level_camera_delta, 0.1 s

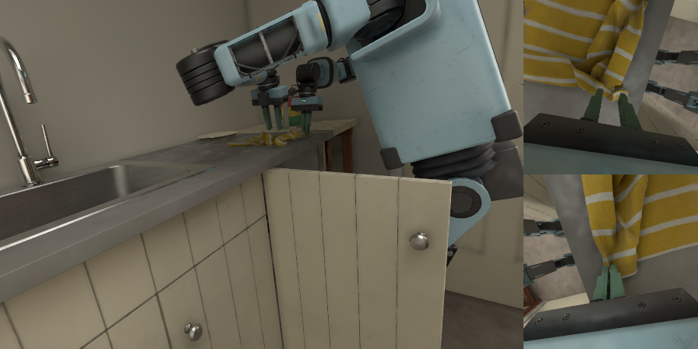R 152 133 1043, -14 98 -12, -80 -4 59, 2. L 31 88 902, 6 99 16, 82 4 -57, 28. Base. Camera 1064, -3 26 96, 99 12 0

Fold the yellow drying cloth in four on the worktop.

R500500500500500500498 L490484507500491499500 B500500500
